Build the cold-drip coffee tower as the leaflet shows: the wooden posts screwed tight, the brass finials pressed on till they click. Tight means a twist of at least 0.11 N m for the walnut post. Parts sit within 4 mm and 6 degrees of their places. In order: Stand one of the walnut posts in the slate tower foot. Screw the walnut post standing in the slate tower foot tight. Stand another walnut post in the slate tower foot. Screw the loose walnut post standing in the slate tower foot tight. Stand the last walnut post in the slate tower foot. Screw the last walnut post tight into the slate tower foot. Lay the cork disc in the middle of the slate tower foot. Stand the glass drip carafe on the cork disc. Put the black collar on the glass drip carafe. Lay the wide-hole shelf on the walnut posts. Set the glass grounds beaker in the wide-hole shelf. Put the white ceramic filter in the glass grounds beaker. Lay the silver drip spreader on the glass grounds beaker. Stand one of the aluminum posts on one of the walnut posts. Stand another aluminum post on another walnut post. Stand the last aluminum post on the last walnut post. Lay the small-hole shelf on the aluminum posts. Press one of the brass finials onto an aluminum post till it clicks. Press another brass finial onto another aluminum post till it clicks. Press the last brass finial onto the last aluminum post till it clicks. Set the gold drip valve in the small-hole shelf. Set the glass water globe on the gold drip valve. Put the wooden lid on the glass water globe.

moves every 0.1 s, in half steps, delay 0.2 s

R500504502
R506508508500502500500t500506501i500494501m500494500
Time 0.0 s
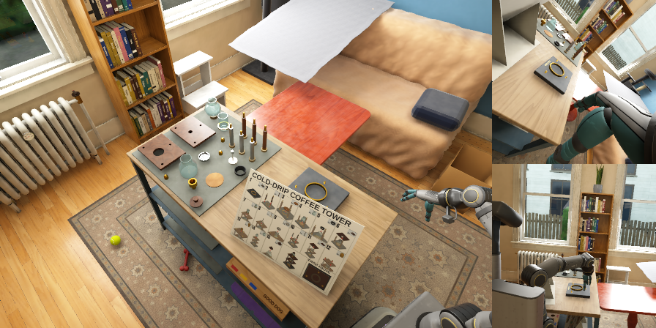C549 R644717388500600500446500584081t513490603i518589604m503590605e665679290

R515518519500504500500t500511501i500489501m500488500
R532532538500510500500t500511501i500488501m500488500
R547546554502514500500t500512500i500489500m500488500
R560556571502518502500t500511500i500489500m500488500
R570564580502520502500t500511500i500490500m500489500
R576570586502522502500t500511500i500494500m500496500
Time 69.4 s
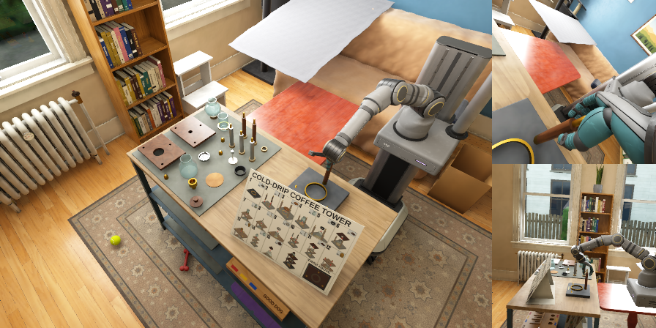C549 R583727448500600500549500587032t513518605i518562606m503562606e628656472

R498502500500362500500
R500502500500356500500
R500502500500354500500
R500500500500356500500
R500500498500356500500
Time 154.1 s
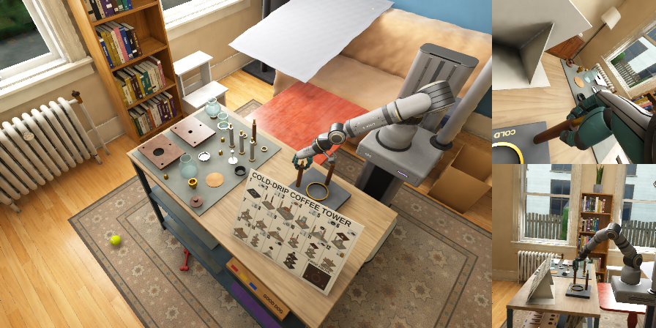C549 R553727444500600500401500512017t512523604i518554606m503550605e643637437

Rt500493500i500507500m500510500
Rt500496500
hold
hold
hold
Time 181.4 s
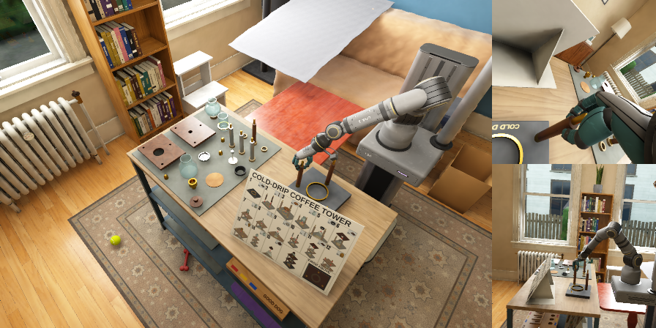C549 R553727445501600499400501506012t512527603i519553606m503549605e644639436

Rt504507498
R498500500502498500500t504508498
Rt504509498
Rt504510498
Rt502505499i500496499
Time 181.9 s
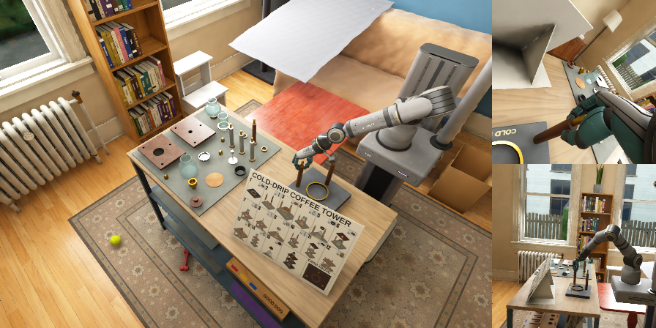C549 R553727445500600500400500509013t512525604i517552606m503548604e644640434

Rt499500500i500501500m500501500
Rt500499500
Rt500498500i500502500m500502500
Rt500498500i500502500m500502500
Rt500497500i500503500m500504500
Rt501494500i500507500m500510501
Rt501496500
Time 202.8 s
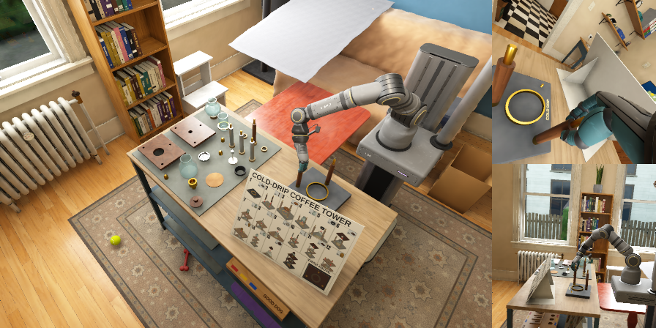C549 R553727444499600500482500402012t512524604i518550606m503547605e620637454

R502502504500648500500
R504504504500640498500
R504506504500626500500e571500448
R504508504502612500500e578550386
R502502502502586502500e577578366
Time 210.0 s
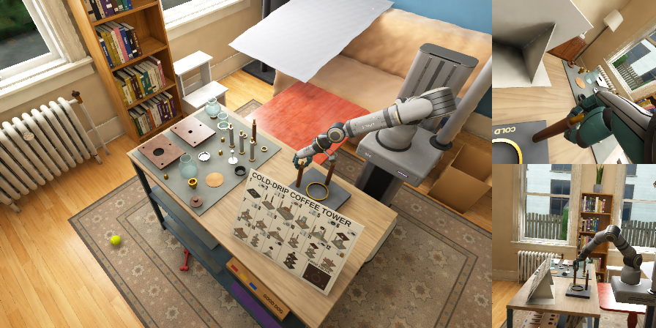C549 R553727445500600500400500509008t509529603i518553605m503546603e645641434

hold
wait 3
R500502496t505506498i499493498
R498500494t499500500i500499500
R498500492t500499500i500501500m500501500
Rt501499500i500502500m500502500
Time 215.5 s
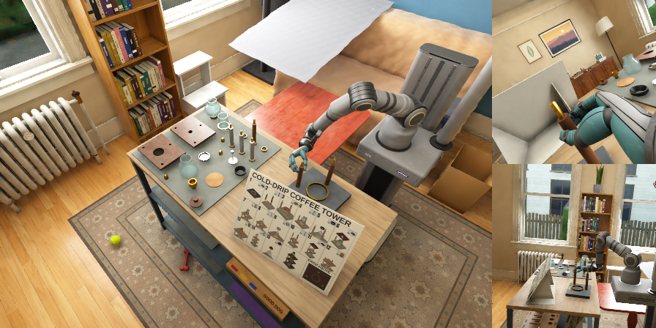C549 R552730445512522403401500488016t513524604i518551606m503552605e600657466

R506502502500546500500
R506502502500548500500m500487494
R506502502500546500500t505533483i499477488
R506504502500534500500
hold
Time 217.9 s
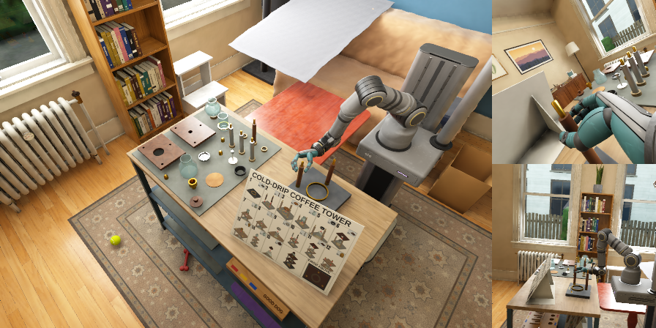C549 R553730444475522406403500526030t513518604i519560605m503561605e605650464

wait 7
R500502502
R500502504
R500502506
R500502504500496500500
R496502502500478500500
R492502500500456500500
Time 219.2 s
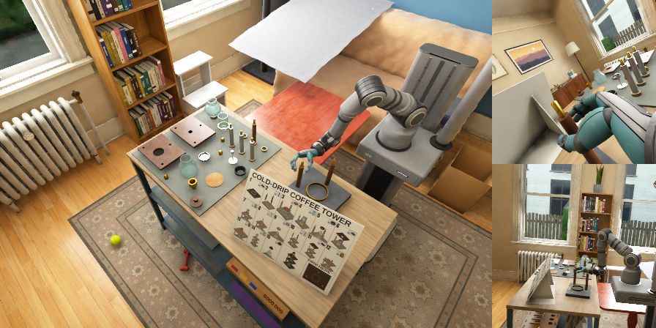C549 R553730445475522406403500526034t513516604i518562605m504562605e604650464

R490504499500438500500
R492504502500434500500
R496504502502450498500
R498504502
hold
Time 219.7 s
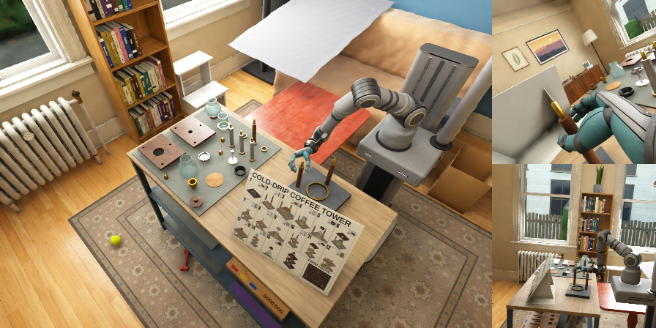C549 R553730445505521402400499494034t513516604i518562605m504562605e600655467

R500502500500496500500
hold
hold
hold
hold
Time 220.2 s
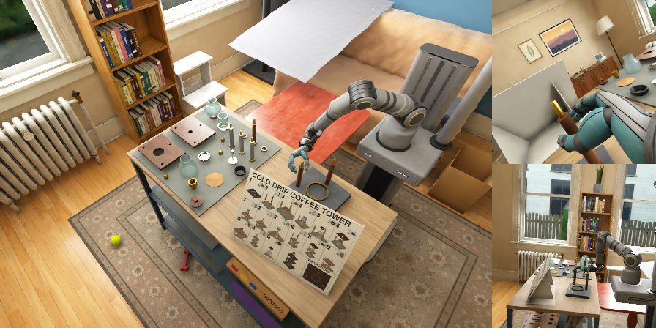C549 R553730445514522403401500486034t513516604i518562605m504562605e600656468

hold
R498504500t500504501i500496500m500495500
R496504500
Rt500504500i500496500m500495500
R498502502t500505500i500496500m500495500
Rt500505500i500496500m500495500
Ri500496500m500495500
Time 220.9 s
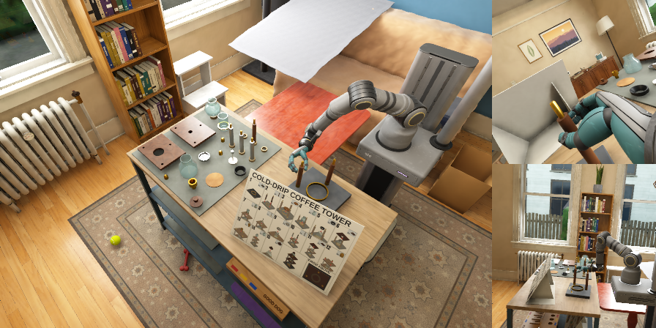C549 R552730445514522403401500486024t513521605i518558605m504557605e600656468

Rt500504500i500496500m500495500
R500502498500502500500t500500499i500495500m500499500
R502502498500516500500i500495500
R504502498500530500500t500508498i500497499m500496498
R506502500500542500500t502523493i499489496m500491497
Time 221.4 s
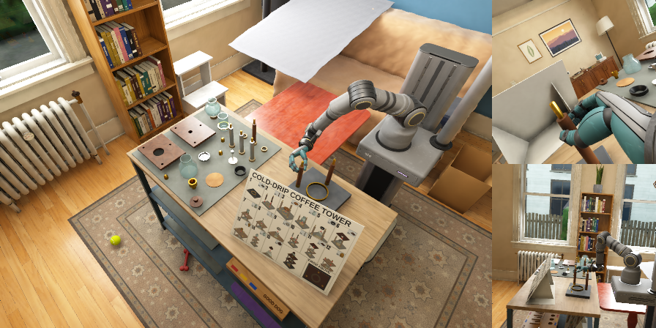C549 R552730445512522403401500488018t513522604i518552606m504553606e600656468

R508502500500546500500t504534485i499481491m500487494
R508502500500548500500t505536482i499478489m501486493e523470483
R506504500500546500500m501485493
R504504502500534500500
R502504502
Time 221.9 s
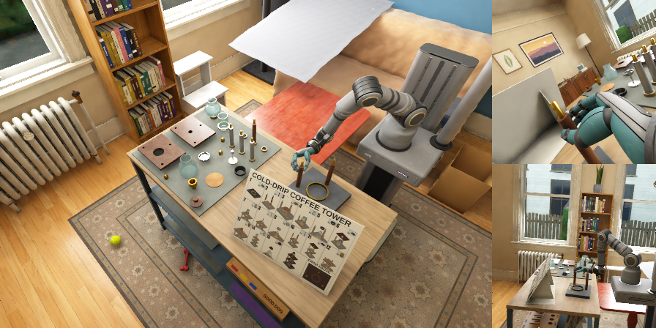C549 R553730445483522404402500517013t512526604i517552605m504553606e604651465

hold
hold
hold
R498502500500500500500
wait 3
Rt505529487i502480491m500486494
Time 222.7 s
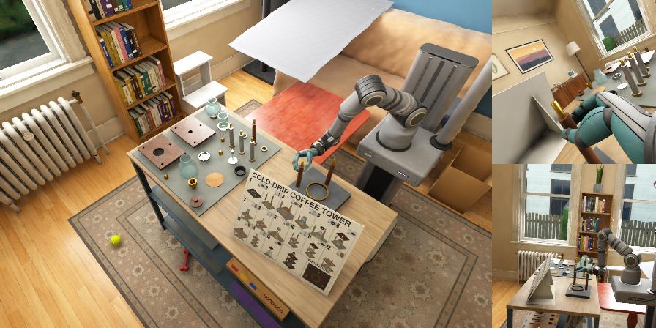C549 R553730445476522405403500525013t511526604i514552605m503553606e605650464

Rt502513496i501491497m500494498
Rt500499500i501500500m501500500
Ri501501500m501501500
R500504500t500499500i500502500m500502500
Rt500499500i499502500m500503500
Rt500496500i500504500m500505500
Rt501491500i501510500m500508499
Rt501493500i502507500m500506499
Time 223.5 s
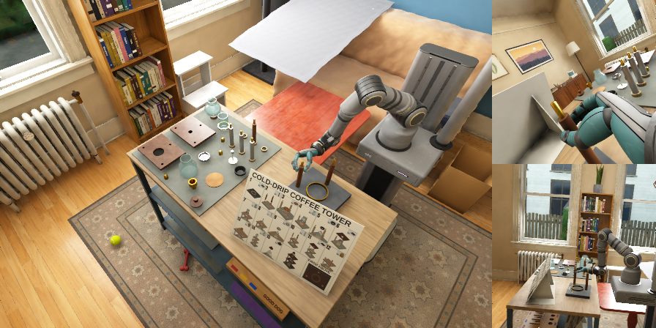C549 R553730445475522406403500525021t511523604i515556605m504557607e604650464

Rt501496500i502504500
hold
Ri501500500
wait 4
Rt501498500i500502500m500502500
R500504504
hold
Rt500499500
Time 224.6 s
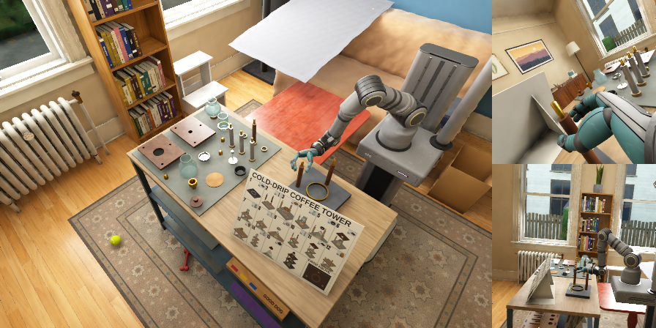C549 R553730445475522406403500525035t513515604i517563605m504563606e604650464

R502502508
R505498524
R508490544502500498500
R507478566508498498500
R498466576516496497500
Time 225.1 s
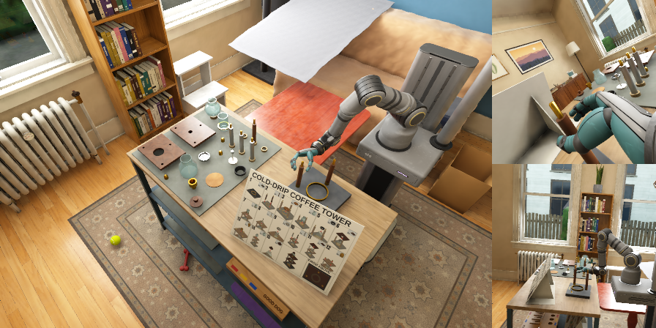C549 R553730447475522406403500525038t513514604i517564605m504565606e604649466

R480454579526492495500
R464444572536488492500
R452438568542484492500
R449440565546484492500
R447442563548486492500e542460500
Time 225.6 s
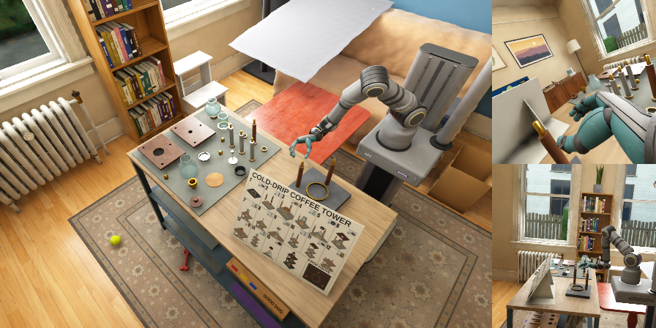C549 R551722461481536409402499521038t513514604i517564605m504565606e611640470

R445448559548486494500
R443454555548486494500
R441460551548486496500
R437468549548486496500
R438474545548486498500
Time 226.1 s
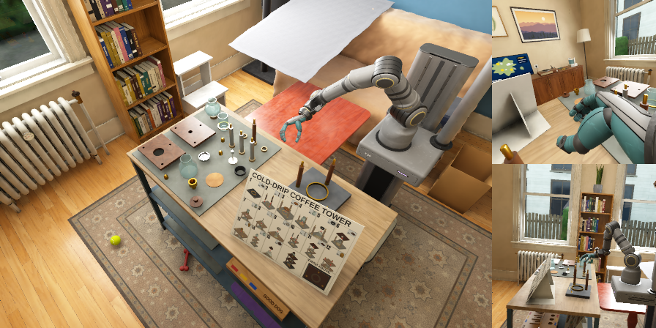C549 R541712474492564424400499510038t513514604i517564605m504565606e616635470

R436480545548486498500
R435486549548486500500
R433494557548486500500
R433502565548486500500
R430510573548484502500
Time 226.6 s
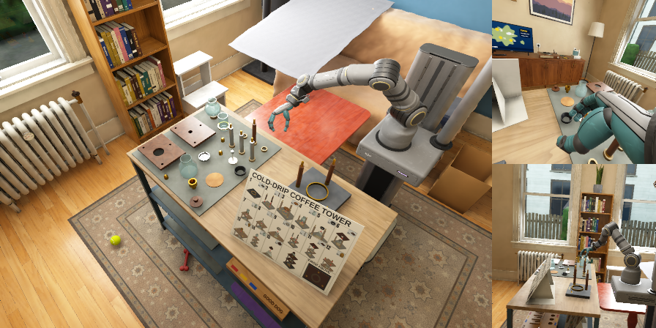C549 R529708485499586448400499499038t513514604i517564605m504565606e611639469

R430516581548486504500
R429524589546486504500
R431530591544486506500
R437532589542486506500
R446530577536488506500
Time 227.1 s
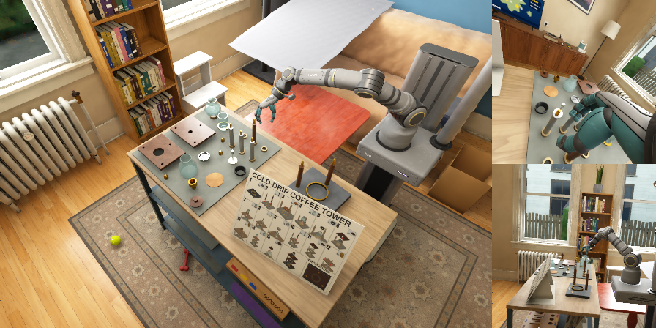C549 R515710501502598478401500489038t513514604i517564605m504565606e601651474

R459524558528492503500
R472516539518494503500
R485510521
hold
hold
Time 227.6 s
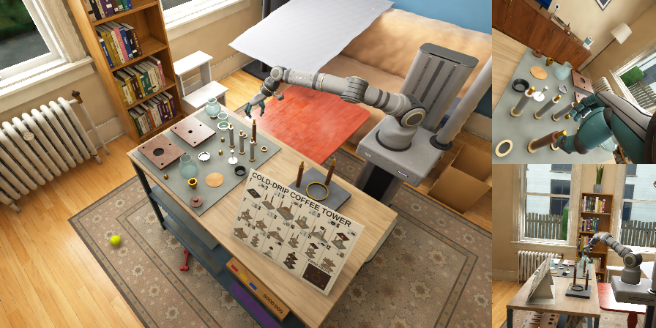C549 R506715515501600499402501482038t513514604i517564605m504565606e596661482

hold
R500502498
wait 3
R500514500t500499500i500501500m500501500
R500528500
R500542500
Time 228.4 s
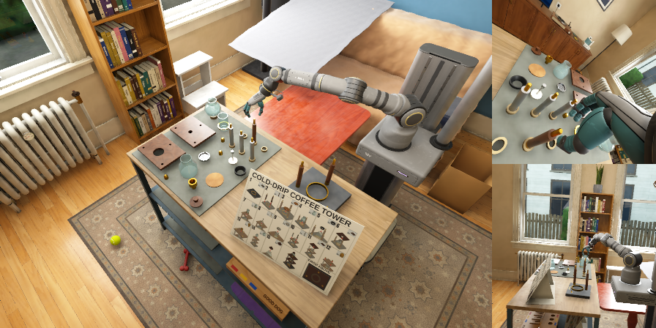C549 R505715515500600500402500481038t513514604i517564605m504565606e596661482

R500550498
R502554498
R500554498
R500552498
R500550500
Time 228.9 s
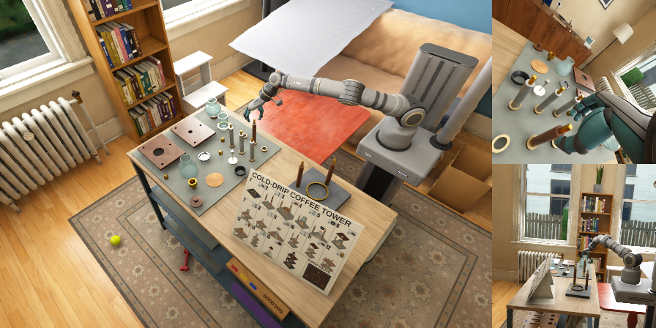C549 R505724515500600500402500481039t513514604i517565605m504565606e595664482

R500542500
R500534498
R500522498
hold
hold
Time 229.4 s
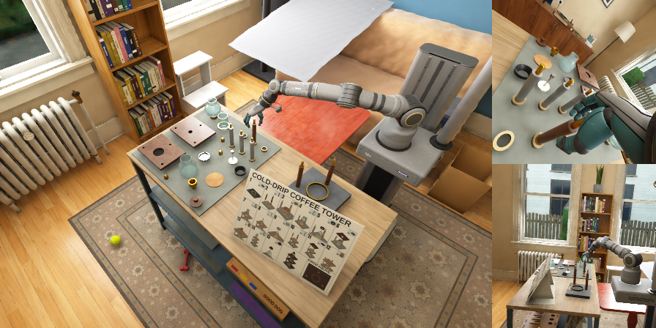C549 R505732515500600500402500481039t513513604i517565605m504565606e594668482

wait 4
Rt500505500i500495500m500494500
hold
Rt500505500i500495500m500494500
Rt500504500i500495500m500494499
Rt500504500i500495500m500494500
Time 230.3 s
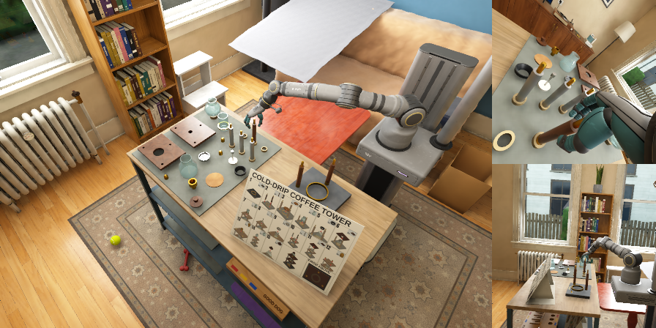C549 R505732515500600500402500481031t513517604i517561605m504561606e594668482

Ri500495500m500495500
Rt500504500i500495500m500495500
Rt500504500i500495500m500494500
Rt500504500i500495500m500495500
Rt500502500i500495500m500499500
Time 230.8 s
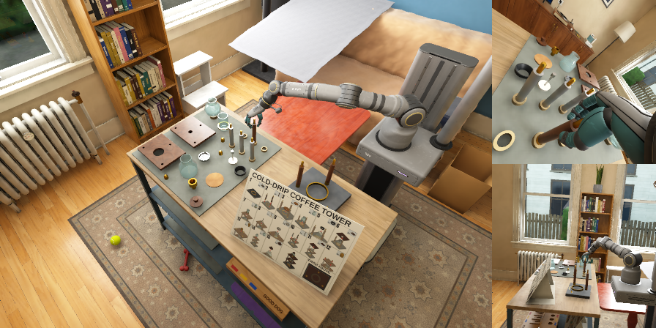C549 R505732515500600500402500481019t513522604i517554605m504553605e594668482

Rt500499500i500495500
Rt500503499i500498499m500497499
Rt500509497i500496498m500495498
Rt501513497i500496498
Ri500495498
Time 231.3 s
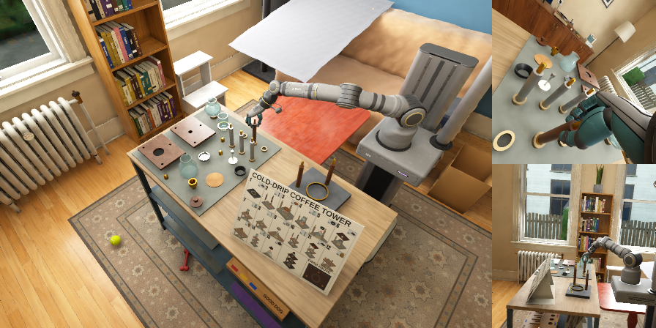C549 R505732515500600500402500481015t513522605i517549605m504550606e594668482

hold
R500494500t500510498
R500482500m500495498
R502462498
R502444496500498500500
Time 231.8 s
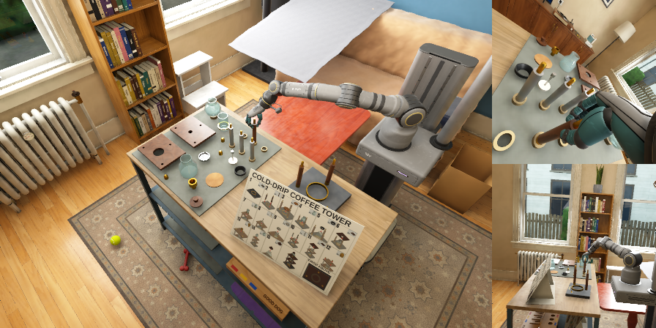C549 R505732515500600500402500481013t513524604i518550605m503550606e594667482

R509428488500488500500
R515416481500474500500t500511497i499494498
R522408471500462500500t500512497i499493498m501494498
R526408463500454500500t501513496
R530410457500450500500
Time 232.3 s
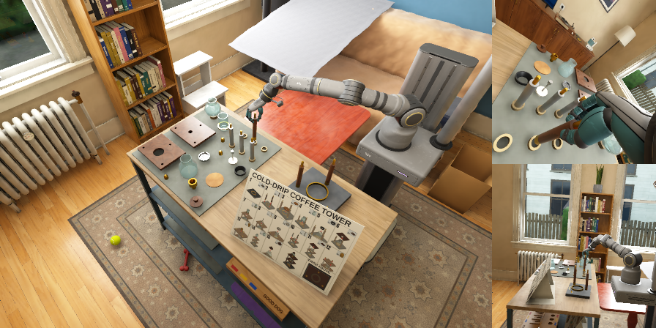C549 R506719513500600500404500474013t513524605i518549605m503550606e596661482

R533416452500448500500
R535418446500446500500i500492497m500493497
R537422440500446500500
R539426434500448498500
R540432428500448498500
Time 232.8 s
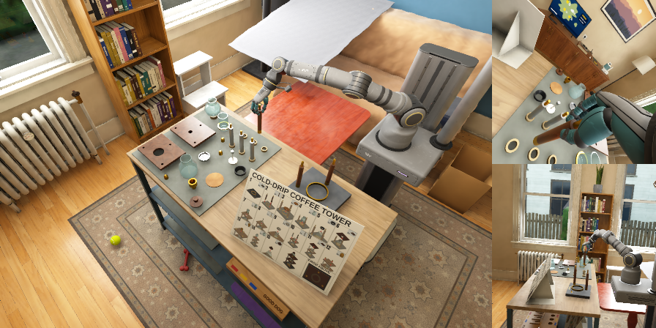C549 R512702505500600500418500443012t514525604i518549605m504550606e600654482

R540438424500448498500
R542448422500446500500
R542456420498446500500
R542468420498448500500
R542480418498448498500
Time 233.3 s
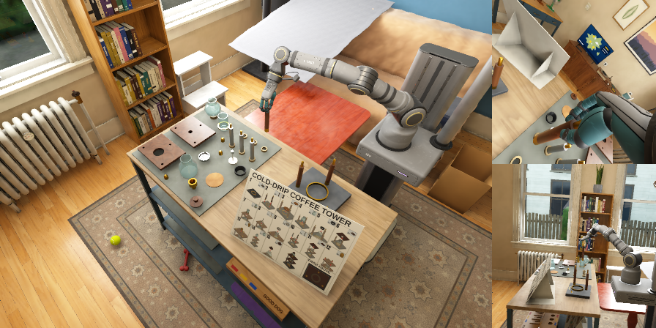C549 R520688491500600501444500417012t514525604i518549605m503550606e603648479

R542490418500448498500
R540496422500450498500
R538500428500454500500
R531502440500462500500
R524504455500470500500
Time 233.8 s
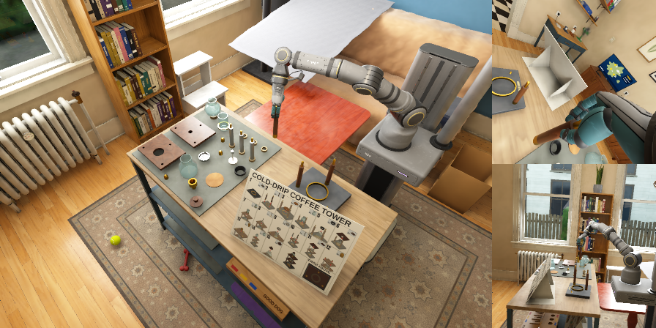C549 R528685475500600500476500403012t514525604i518549605m503550606e605646474

R516502471500480498500
hold
hold
hold
hold
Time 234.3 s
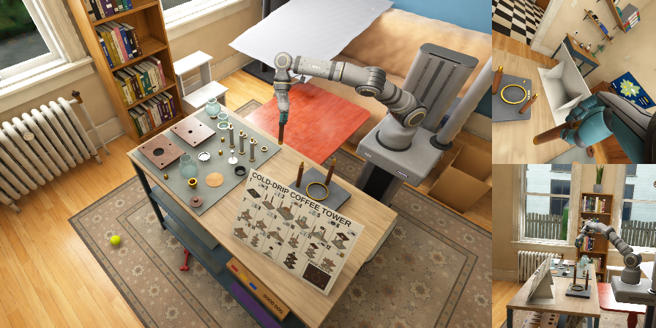C549 R532685468500600500493500400012t514525604i518549605m503550606e605646472

B499504500
B496515499
R502502498 B492530497
B488544496
R506500494500500502500 B485554495
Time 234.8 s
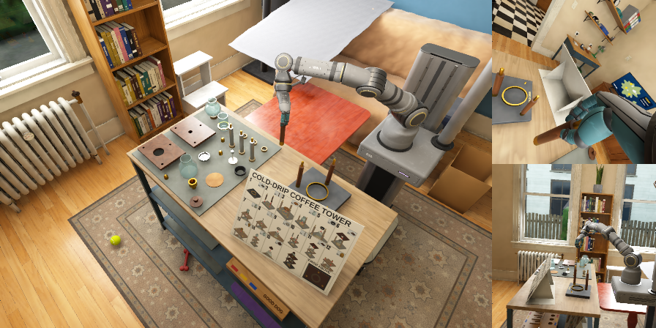C549 R536685466501600500492500400012t514525604i518549605m503550606e610646469

R504500498 B485557495
B486554496
B488545497
B491532497
B495516498
